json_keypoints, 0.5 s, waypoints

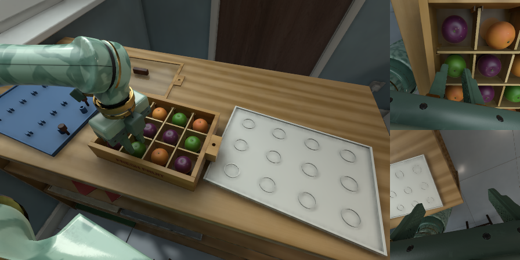R 542 -384 303, 0 0 -100, 0 -100 0, 110. L 351 273 61, 0 0 -100, 99 -12 0, 25. Base. Head 26 52. Camera 189 33 440, 55 27 -79, 44 -90 0
{"right": {"points": [542.4, -384.3, 422.6, 542.3, -319.3, 302.6, 542.2, -449.3, 302.6]}, "left": {"points": [351.6, 273.2, 181.4, 373.4, 270.3, 61.3, 328.7, 275.9, 61.5]}, "base": [0.0, 0.0, 0.000], "head": [0.455, 0.916]}

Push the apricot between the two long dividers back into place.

{"right": {"points": [542.5, -384.3, 422.7, 542.6, -319.1, 302.8, 542.6, -449.1, 302.6]}, "left": {"points": [373.2, 297.0, 207.6, 398.1, 289.0, 87.5, 347.5, 305.0, 87.7]}, "base": [0.1, 0.0, 0.000]}
